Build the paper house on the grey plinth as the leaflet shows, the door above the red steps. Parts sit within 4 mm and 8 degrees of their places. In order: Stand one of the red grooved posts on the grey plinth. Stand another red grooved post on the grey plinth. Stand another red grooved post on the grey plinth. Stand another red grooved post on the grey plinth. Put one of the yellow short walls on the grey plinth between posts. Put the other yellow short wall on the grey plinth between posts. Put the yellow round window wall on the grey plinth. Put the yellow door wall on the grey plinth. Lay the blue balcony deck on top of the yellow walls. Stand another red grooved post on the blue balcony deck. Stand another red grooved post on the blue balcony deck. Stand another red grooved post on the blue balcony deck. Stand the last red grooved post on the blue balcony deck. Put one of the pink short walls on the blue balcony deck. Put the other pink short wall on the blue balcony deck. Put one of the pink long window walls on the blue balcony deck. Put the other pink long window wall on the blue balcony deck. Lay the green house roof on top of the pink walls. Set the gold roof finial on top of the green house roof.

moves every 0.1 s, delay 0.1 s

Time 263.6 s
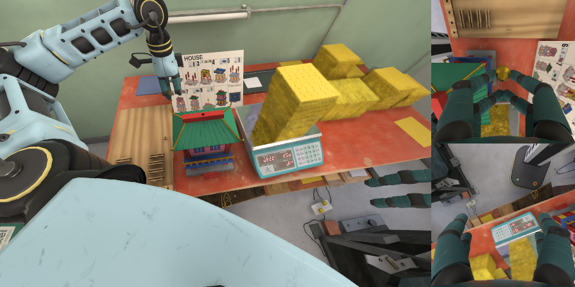C560 R591569261500600500403500522112t519434631i519566631m481566631r481434631e621537195 L470583351499600500484500599017t518516631i519483631m481495627r481506627e406546317 E525560

L554470464500500500500
L551474459
L546479458
L541482460e534483514
L534487465e528480509
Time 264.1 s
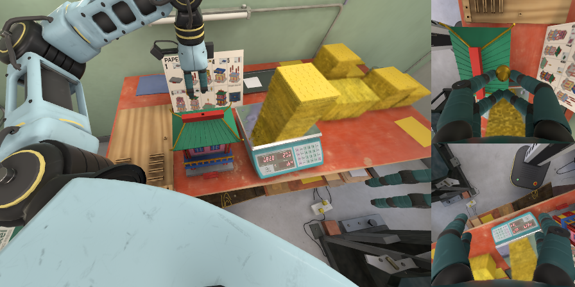C560 R591569261500600500403500522112t519434631i519566631m481566631r481434631e621537195 L489573338498600501484499599017t518516631i519483631m481495627r481506627e418541325 E525560

L527493471e523482506
L518501479499500500500e516489503
L510507488
L504509494
hold
